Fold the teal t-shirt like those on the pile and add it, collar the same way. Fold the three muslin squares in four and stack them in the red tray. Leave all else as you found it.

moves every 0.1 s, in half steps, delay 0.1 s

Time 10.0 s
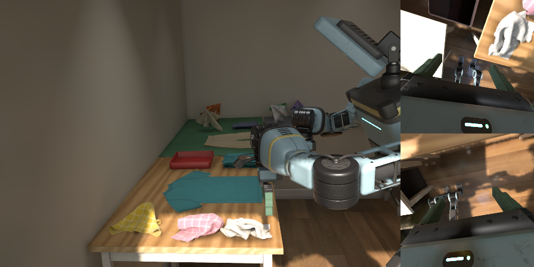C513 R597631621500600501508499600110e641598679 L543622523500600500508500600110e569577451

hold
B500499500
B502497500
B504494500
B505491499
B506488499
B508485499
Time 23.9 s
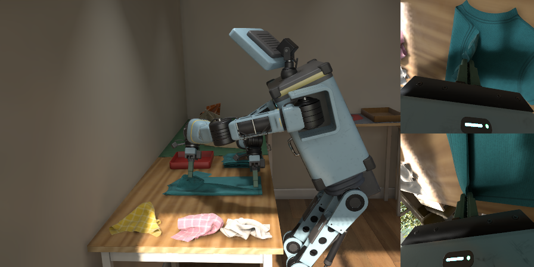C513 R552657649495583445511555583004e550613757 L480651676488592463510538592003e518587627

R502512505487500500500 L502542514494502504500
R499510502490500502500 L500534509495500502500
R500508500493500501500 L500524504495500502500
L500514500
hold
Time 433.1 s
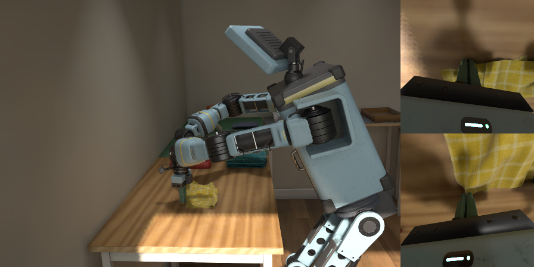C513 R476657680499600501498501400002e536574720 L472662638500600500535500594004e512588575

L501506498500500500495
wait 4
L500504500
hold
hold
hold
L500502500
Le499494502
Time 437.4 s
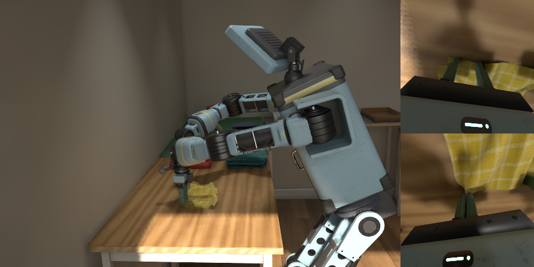C513 R476657680500600501498501400002e536574720 L472662640500600500520500598036e513587576

hold
hold
L500506500500502500495
hold
hold
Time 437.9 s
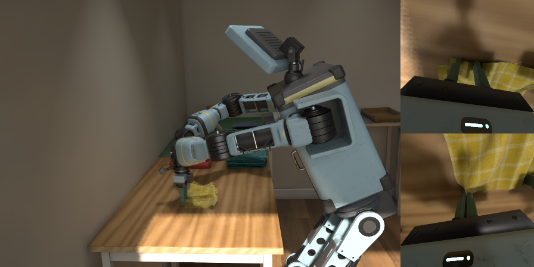C513 R476657680499600501498501400002e536574720 L472662640499600500521500598030e513587576

hold
L501506498500500500494
hold
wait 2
L502506501500500500495
hold
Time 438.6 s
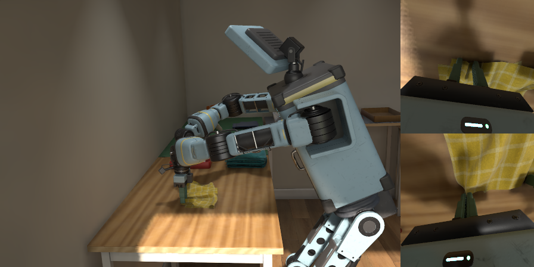C513 R476657680499600501498501400002e536574720 L472662640499600500521500598020e512587576

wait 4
L500506500500500500494
hold
hold
hold
L503506499500502500494
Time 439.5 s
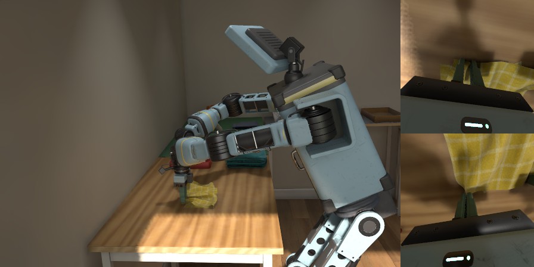C513 R476657680499600501498501400002e536574720 L472662640499600500520500598014e513587576

hold
hold
hold
L501506498498500499495
hold
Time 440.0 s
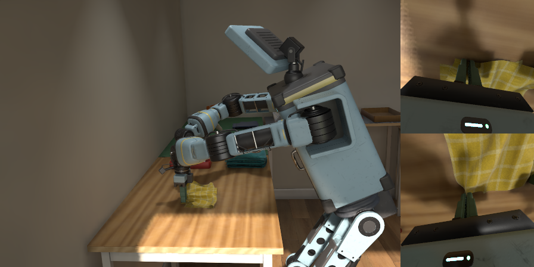C513 R476657680499600501498501400002e536574720 L472662640499600500521500598002e512587576

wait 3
L500506500500500500500
hold
L501504498
hold
L500502500
hold
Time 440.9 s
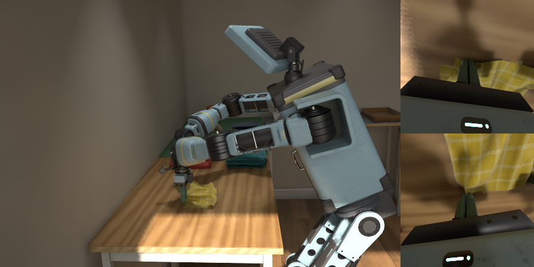C513 R475657680500600501498501400002e536574720 L472662640499600500521500598002e513587576

hold
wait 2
L501496498
R499500502 L501488498
R500494500 L499478497
R500490500 L498470495
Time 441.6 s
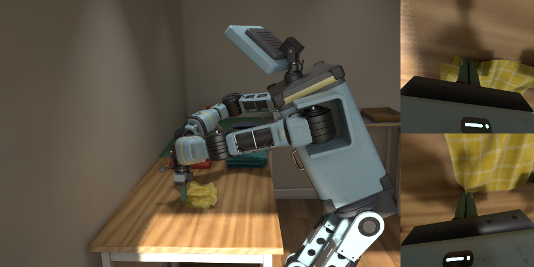C513 R475656681499600501498501400002e536574720 L473660639499600500521500598002e512586575

R503482499500504500500 L498462490501498498500e487472481
R504476495498506499500 L500456487501494498500
R506464492498508499500e504476506 L498450481501492498500
R507454490498510499500e506470510 L497446479499492497500
R506446492497510501500e506470510 L496442476499492497500
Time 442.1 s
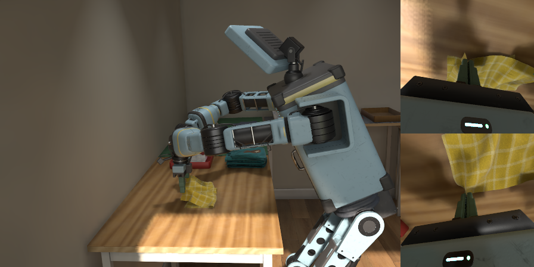C513 R476648679499600500492500400002e537569722 L472647635500600500516500599002e508578568

R505444494498508499500 L496438480501492498500
R503436495 L496434485
R503436495500502500500 L497432488
R500428496 L495426491498500499500
R497422496 L495424491
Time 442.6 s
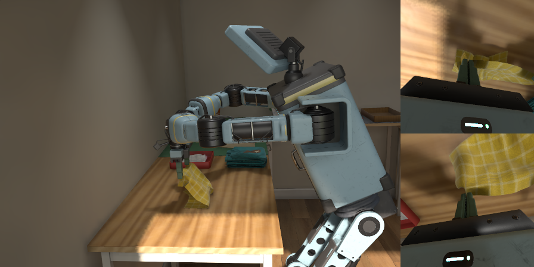C513 R477631678499600499488499401002e539561724 L471629631501600500512499599002e505569562

R498420499e504460497 L496422494e498454495
R496420498e504458497 L495422496e502452496
R498424499e501464494 L495426496
R496426498e503470495 L495426497
R497432501e503472495 L495430497
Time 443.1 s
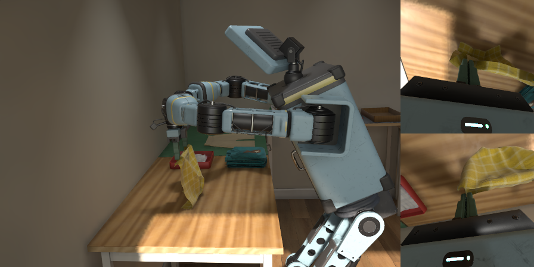C513 R476609677499600499488499401002e540551723 L470608630501600500512500599002e506557561

R496430500e502468492 L492430498
R496434500e500474491 L494436499
R493434501e497474488 L494434499
R495440502e499472488 L492438498e509478509
R496450500e501476489 L494450499e509478513
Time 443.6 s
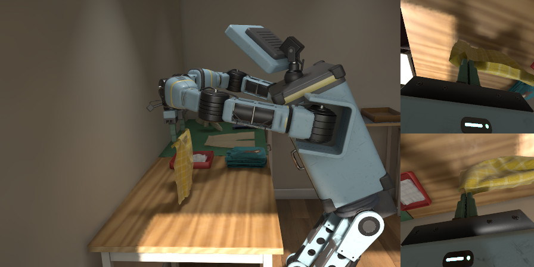C513 R474591678499600499488499401002e540543720 L468589629501600500512500599002e508548565

R497464501 L496466500
R496466500 L495466502
R499494502 L498494499500500500500
hold
L498500499
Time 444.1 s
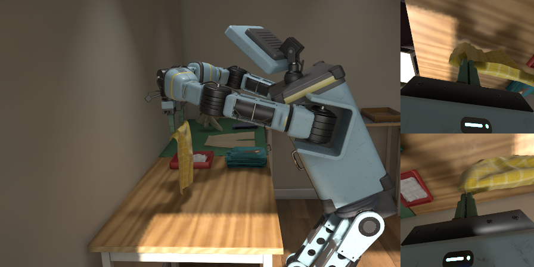C513 R474585678499600499488499401002e539541719 L467584629501600500512500599002e509545567

hold
hold
R500500500
hold
hold
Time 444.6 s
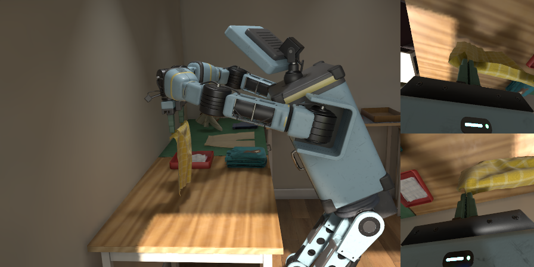C513 R474585678499600499488499401002e539541719 L467584629501600500512500599002e509545567

hold
hold
hold
hold
hold
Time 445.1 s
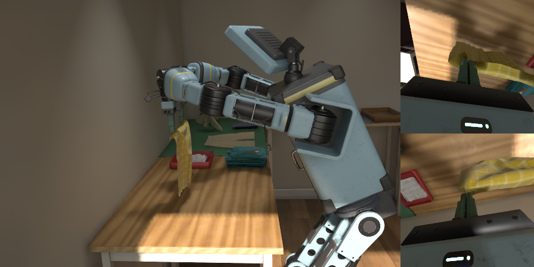C513 R474585678499600499488499401002e539541719 L467584629501600500512500599002e509545567

hold
hold
hold
hold
hold
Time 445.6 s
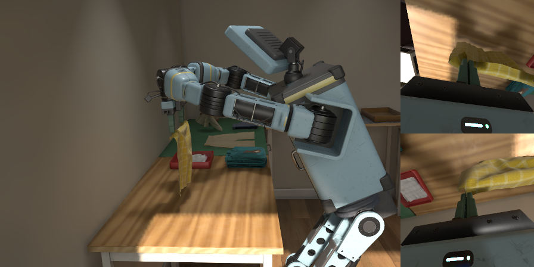C513 R474585678499600499488499401002e539541719 L467584629501600500512500599002e509545567

hold
hold
hold
hold
hold
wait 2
